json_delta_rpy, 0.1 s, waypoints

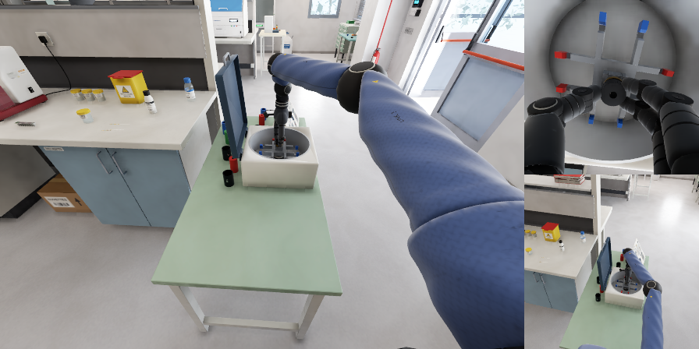R 1044 -288 178, 0 0 -100, 99 -15 0, 25, tips 0 -24 177, 15 23 179, -15 22 178. Base. Head -11 40. Camera 142 -21 738, 75 -14 -65, -19 -98 0

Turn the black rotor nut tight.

{"arm": {"position": {"x": 0.5, "y": 0.4, "z": -0.8}, "rotation": {"roll": 0.0, "pitch": 0.1, "yaw": -18.5}, "grip": 0.07, "thumb": {"thumb_x": 0.0, "thumb_y": 12.5, "thumb_z": -4.2}, "index": {"index_x": 0.0, "index_y": -10.8, "index_z": -3.2}, "middle": {"middle_x": 0.0, "middle_y": -8.8, "middle_z": -2.8}}, "base": {"forward": 0.1, "left": 0.6, "turn_left": 0.0}, "head": {"pan": 0.2, "tilt": 0.0}}
